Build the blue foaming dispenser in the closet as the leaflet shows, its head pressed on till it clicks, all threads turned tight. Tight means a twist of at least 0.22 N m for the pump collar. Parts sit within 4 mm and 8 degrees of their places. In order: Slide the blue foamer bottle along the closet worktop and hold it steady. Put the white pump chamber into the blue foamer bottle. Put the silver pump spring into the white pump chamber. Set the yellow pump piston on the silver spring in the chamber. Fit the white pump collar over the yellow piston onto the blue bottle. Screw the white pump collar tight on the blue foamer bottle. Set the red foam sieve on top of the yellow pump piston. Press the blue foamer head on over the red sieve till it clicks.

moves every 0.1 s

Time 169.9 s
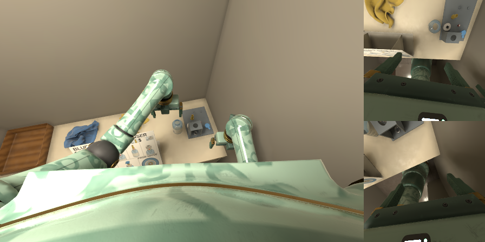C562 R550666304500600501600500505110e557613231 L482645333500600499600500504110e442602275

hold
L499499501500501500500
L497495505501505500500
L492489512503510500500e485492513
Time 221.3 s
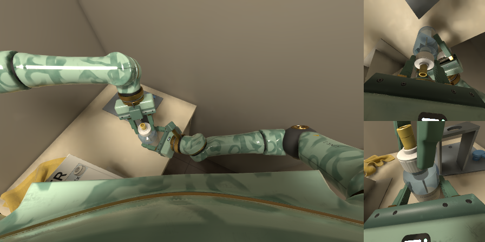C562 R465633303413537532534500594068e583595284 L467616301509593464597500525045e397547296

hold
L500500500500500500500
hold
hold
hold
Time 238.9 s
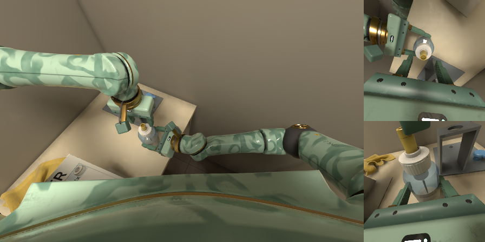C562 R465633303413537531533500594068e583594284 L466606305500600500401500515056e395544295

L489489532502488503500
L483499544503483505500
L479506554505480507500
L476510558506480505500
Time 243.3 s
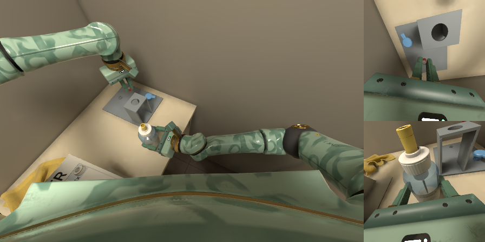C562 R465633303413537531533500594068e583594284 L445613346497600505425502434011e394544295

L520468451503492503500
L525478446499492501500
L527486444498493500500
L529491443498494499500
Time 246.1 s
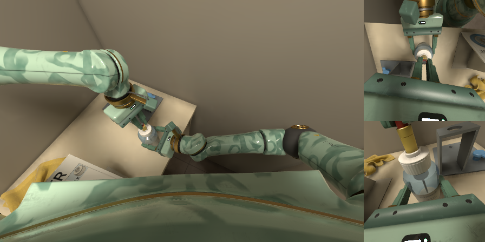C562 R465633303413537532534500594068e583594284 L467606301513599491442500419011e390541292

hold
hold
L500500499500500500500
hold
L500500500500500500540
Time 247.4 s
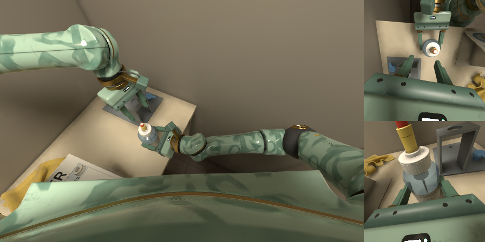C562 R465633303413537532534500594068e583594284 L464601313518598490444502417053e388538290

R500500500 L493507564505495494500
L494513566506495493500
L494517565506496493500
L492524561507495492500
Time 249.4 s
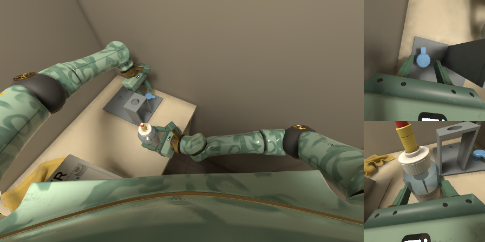C562 R465633303413537532534500594068e583594284 L458640358533593485459500409053e418565301

L502510501
L503508500
L502505499
hold
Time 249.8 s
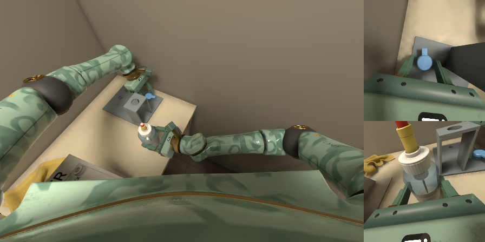C562 R465633303413537532534500594068e583594284 L459643358533593485459500409053e422566301

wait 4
L500499500
hold
hold
L500499499501500500471
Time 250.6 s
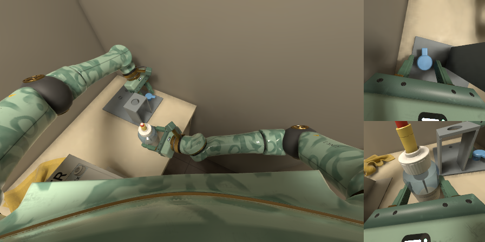C562 R465633303413537532534500594068e583594284 L459643358533593485459500409047e421566301

hold
hold
hold
L500499500
L499493500e496493502
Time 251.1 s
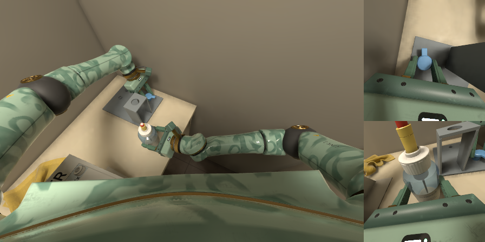C562 R465633303413537532534500594068e583594284 L458643358533593486459501409034e420566301

L499487500501500499500
L501482499502500497500
L506478497504500496500
L515471492506498496500
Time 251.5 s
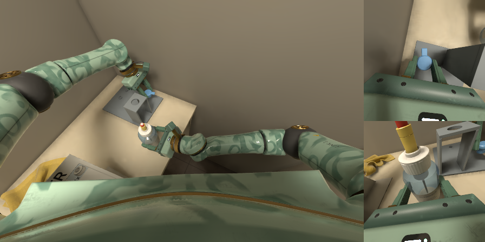C562 R465633303413537532534500594068e583594283 L460634357537593491460507409034e413562300

L523465486508497496500
L528460480507496498500
L530459473505495501500
L524463462501496505500e487471501
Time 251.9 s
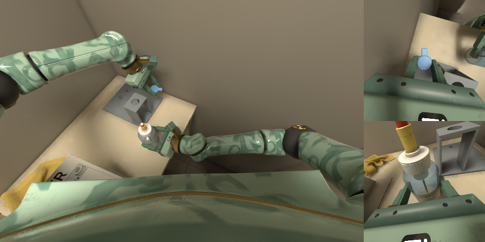C562 R465633303413537532534500594068e583594284 L472617347537593503466516407034e401555297

L515469451496497508500
L505473445493499510500
L499476442493501510500
L497478441495501509500
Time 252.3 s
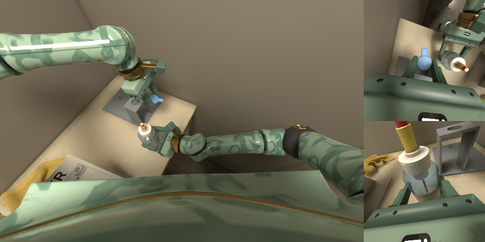C562 R465633303413537532534500594068e583594284 L474606327526597497467506406034e396542296

L497480442497501508500
L496484448498501507500
L495488456499501505500
L495494470500501503500
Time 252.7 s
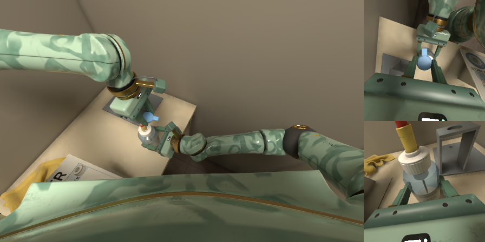C562 R465633303413537532534500594068e583594284 L473599304517598495465501406034e393534295

L495499483
L497502492
hold
L500500500500500501500
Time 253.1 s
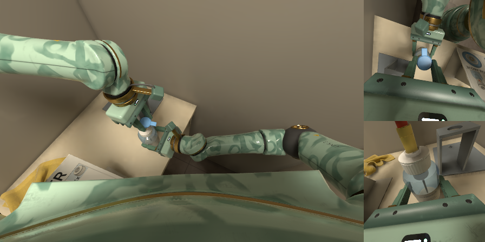C562 R465633303413537532534500594068e583594284 L472599299516599495465501406034e392533294

hold
hold
L494502502
L489505504499501499500
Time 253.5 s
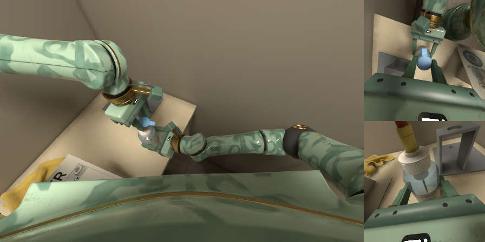C562 R465633303413537532534500594068e583594284 L470600300515599495465500406034e392533294

L492508503
L497510501
L499507501
L499505500
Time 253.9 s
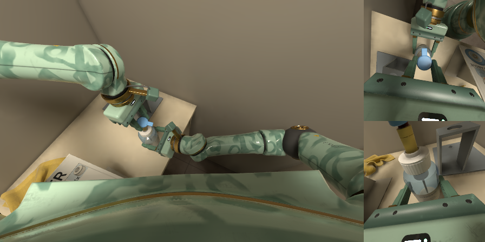C562 R465634303413537532534500594067e583595283 L468602301515599494464500407034e390536292

L498505500
L496504501
L496504501498500495500
R500499500500500500500 L498505501496500490500
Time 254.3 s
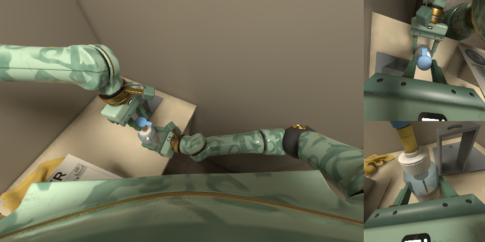C562 R465633303413538532534500594066e583594284 L467603301521597492464500407034e387537290

L498505500495500488500
L499505500495500489500
L499505500497500493500
hold
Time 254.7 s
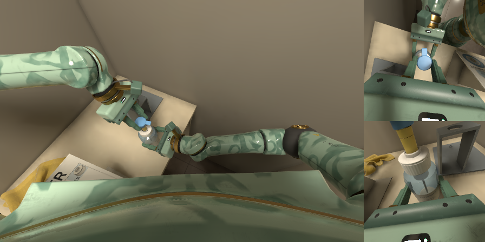C562 R465634303413538532534500594066e583594284 L467603302535593486464500407034e381542283

hold
L500501499
L501500499
L502499499
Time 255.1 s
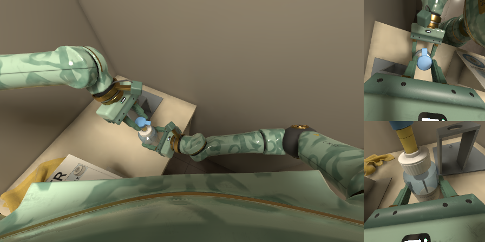C562 R465633303413538532534500594066e583594284 L467603301534593487464500407034e381542283

hold
L501501498
L501502499
L500503499
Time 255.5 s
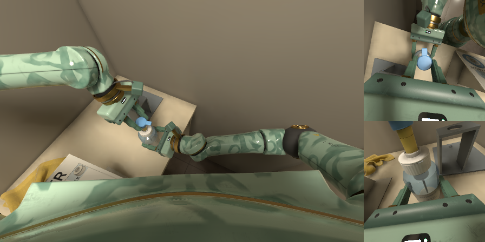C562 R465633303413538532534500594068e583594284 L468603301534593487464500407034e382542284

L500504499
hold
hold
hold
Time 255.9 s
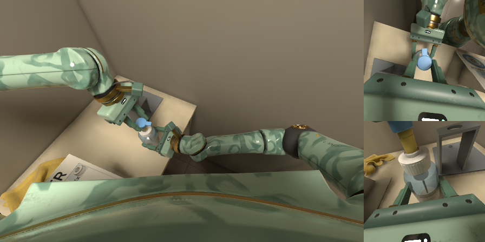C562 R465634303413538532534500594066e583594284 L468604301534593487464500407034e382542284

L500502500
L500502500
hold
L501502500
hold
L500502499
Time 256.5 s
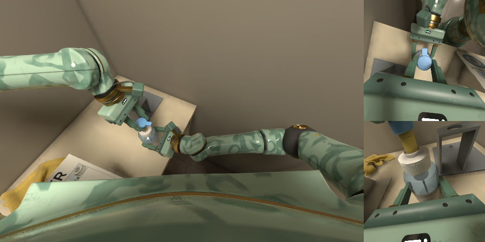C562 R465634303413538532534500594066e583594284 L468604301534593487464500407034e382542284

L499503499
hold
L500503499
hold
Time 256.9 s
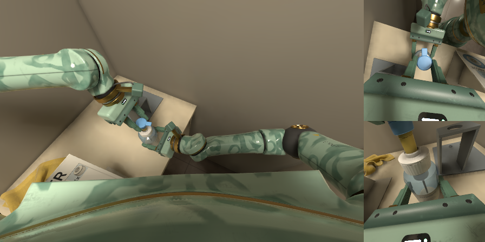C562 R465634303413538532534500594066e583594284 L467604301534593487464500407034e382543284

L500503499
L500504500
L500504500
hold
L500505499
hold
L500505499500500501500
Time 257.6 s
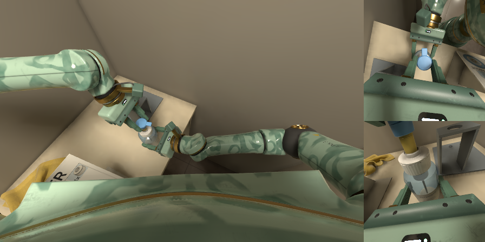C562 R465634303413538532534500594066e583594284 L467605301534593487464500407034e382543284

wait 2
L500504500
L500503500
hold
L500502499
hold
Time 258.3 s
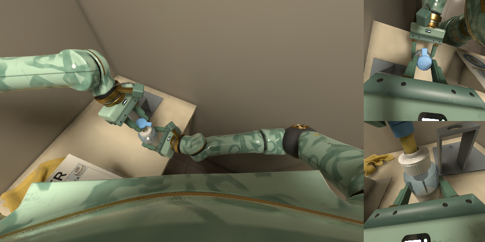C562 R465633303413538532534500594066e583594284 L467605301534593487464500407034e382543284

hold
L500502500
L500503500
hold
L501502499
L500502498
L499503499
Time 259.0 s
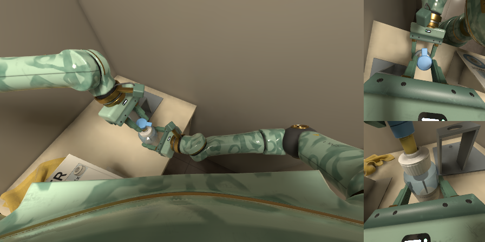C562 R465633303413538532534500594066e583594284 L468605301534593487464500407034e382543284

hold
L498502500
L499502500
L500503501
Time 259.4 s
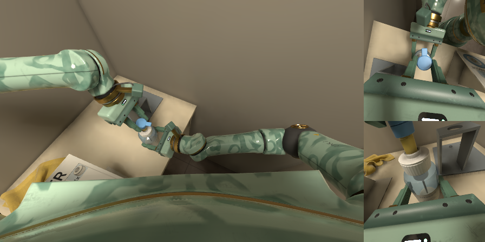C562 R465633303413538532534500594066e583594284 L467605301534593487464500407034e381543284

hold
L501502501
L502502501
L502503500
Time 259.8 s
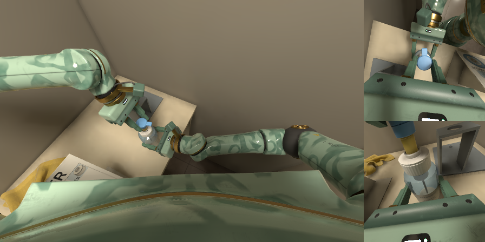C562 R466633303413538532534500594066e583594284 L468605301533593486464499407034e382543284

hold
L501502498
hold
L500502498
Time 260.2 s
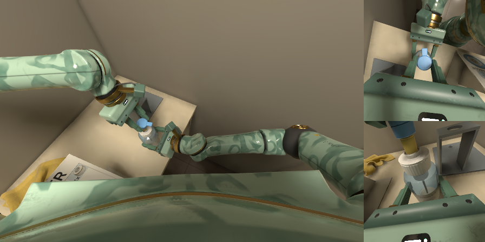C562 R465633303413538532534500594066e583594284 L468605301534593487464500407034e382543284

L499502497
L499503497
L498503497
hold
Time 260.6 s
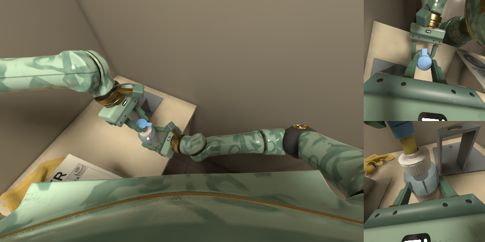C562 R465633303413538532534499594066e583594284 L468605301534593488464501407034e381543283

L498502498
L497503499
hold
hold
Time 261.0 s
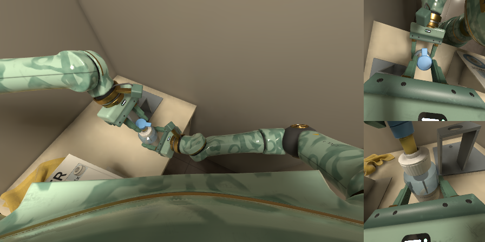C562 R465633303413538532534499594066e583594284 L467605301535593487464501407034e381543283

L498503500
L497503501
L498503501
L499503502
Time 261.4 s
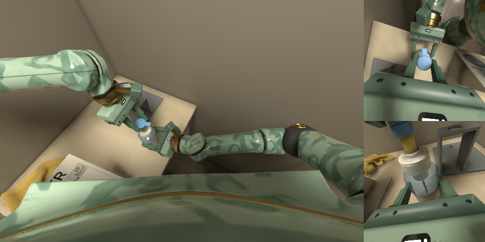C562 R465633303413538532534499594066e583594284 L467605301535593487464500407034e381543283

hold
L499502502
L500502503
L501503502
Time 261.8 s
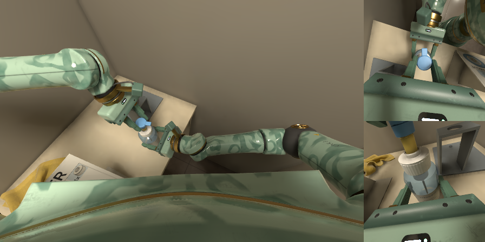C562 R465633303413538532534500594066e583594284 L467605302534593486464499407034e382543284

L501503502
L502502501
hold
L501502500
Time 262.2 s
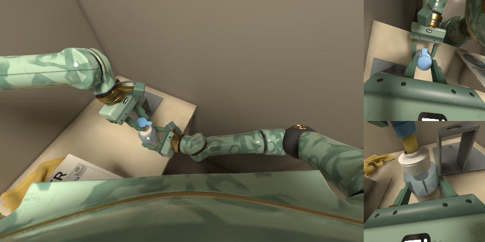C562 R466633303413537532534500594066e583594284 L468605302533593486464499407034e382543285

L501502499
L502502499
L502503499
L501502498
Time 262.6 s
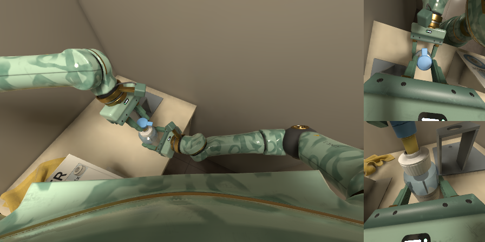C562 R466633303413537532534500594066e583594284 L468605302533593487464500407034e383543285

L500502497
hold
L500503497
hold
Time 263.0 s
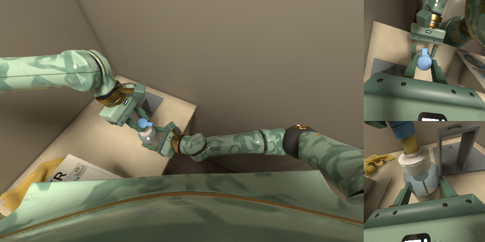C562 R466633303413538532534500594066e583594284 L468605301534593487464500407034e382543284

L500502497
L499503496
hold
L498503497
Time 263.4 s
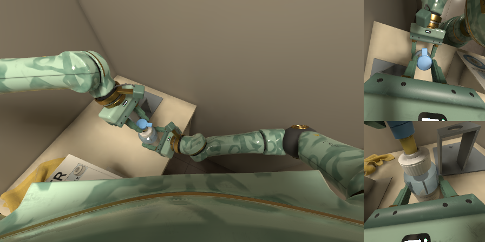C562 R465633303413538532534499594066e583594284 L468605301534593488464501407034e382543284

L498502497
L498503497
L498503498
L497503499
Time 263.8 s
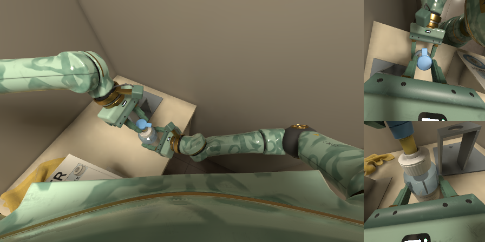C562 R465633303413538532534499594066e583594284 L467605300534593488464501407034e381543283

hold
L497503499
L497503500
L497503501
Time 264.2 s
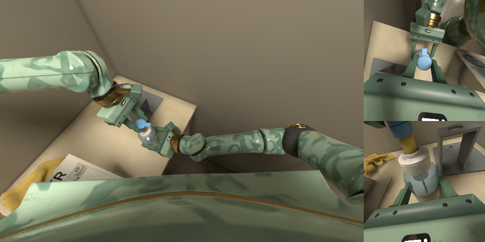C562 R465633303413538532534499594066e583594284 L467605301535593487464501407034e381543283

hold
L498503501
L498503502
L499503502
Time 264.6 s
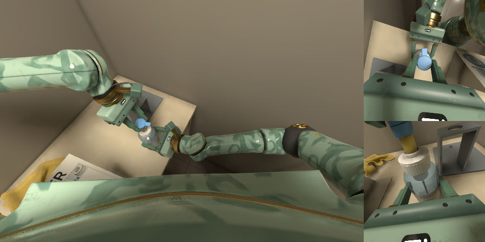C562 R465633303413538532534500594066e583594284 L467605301535593486464500407034e381543283

L499503502
L499502503
L500502503
L501503502
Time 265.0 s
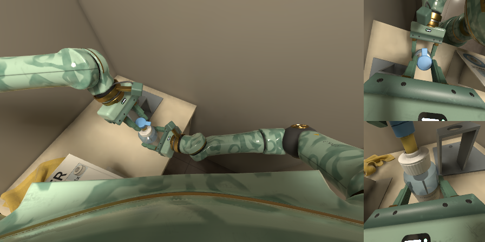C562 R465633304413538532534500594066e583594284 L467605302534593486464499407034e382543284

hold
L501502502
L501502501
L502502501
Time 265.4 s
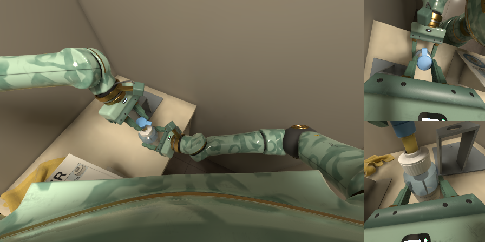C562 R465633304413537532534500594066e583594284 L467605302534593486464499407034e382543284

hold
L501502500
L501502500
L501503499
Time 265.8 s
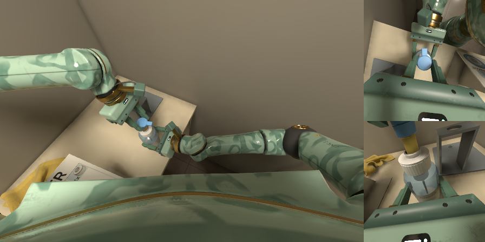C562 R466633303413537532534500594066e583594284 L468605302533593486464499407034e383543285

L501502499
hold
hold
L500503500
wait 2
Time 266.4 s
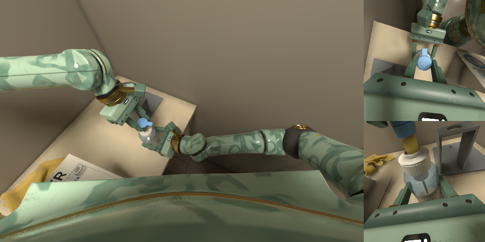C562 R466633303413538532534500594066e583594284 L468605302534593487464500407034e382543285

hold
L500502499
L500502498
L500502499
hold
L500503500
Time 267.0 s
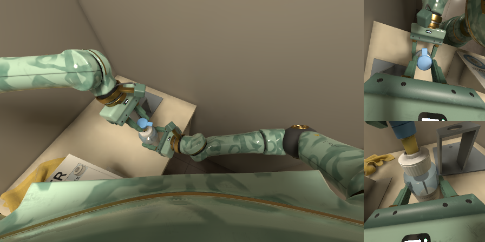C562 R465633303413538532534500594066e583594284 L468605301534593487464500407034e382543284

hold
hold
L500502499
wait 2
L499503499
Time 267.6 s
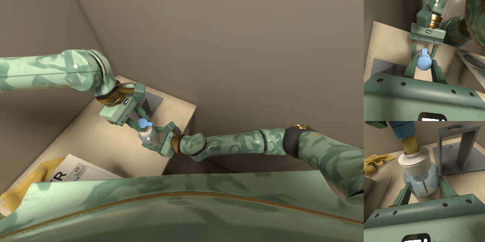C562 R465633303413538532534500594066e583594284 L468605301534593487464500407034e382543284

hold
L500502499
hold
L501503500
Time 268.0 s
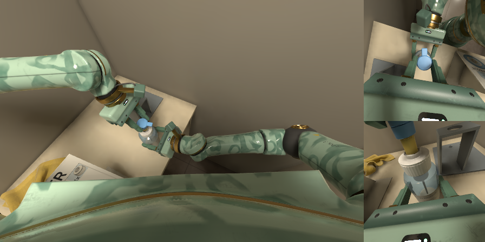C562 R465633303413538532534500594066e583594284 L468605301534593487464500407034e382543284

hold
L500502500
hold
L500502499
hold
